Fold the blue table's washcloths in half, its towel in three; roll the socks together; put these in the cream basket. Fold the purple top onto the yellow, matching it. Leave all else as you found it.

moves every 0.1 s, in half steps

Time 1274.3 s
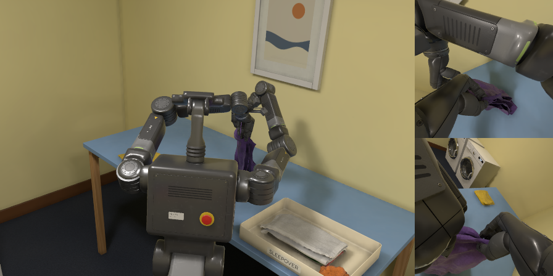C523 R541671681500600500404499528004t514530625i521549625m502549626r487548622l472549609e581667618 L549671651500600500460500408001t512456623i517441626m504439624r487447622l472445610e460633625

hold
hold
hold
L496496496
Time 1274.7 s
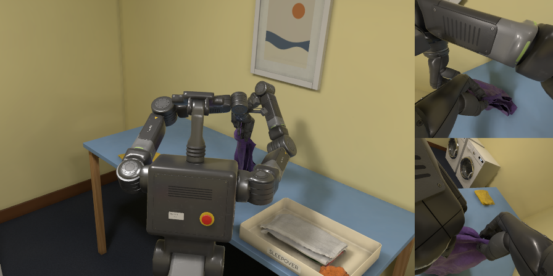C523 R541671682500600500404500528004t514530625i521549625m502549626r487548622l472549609e581667618 L549672651500600500460500408001t512456623i517441626m504439624r487447622l472445610e460633626

R496496496
hold
R496498498
hold
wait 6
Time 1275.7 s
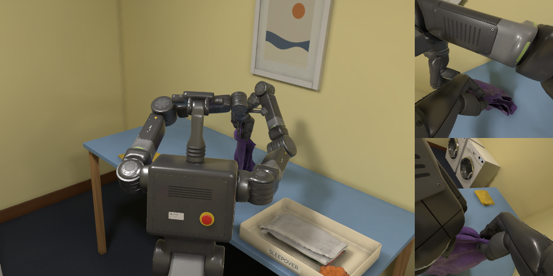C523 R541671681500600500404500528004t514530625i521549625m502549626r487548622l472549609e581667618 L549671651500600500460500408001t512456623i517441626m504439624r487447622l472445610e459633626

R490496494500510500500 L480498492500510500500
R484496492500520500500 L462496486500520500500
R480498490500524500500 L452496484500524500500
R480496488500524500500 L452498486498524500500
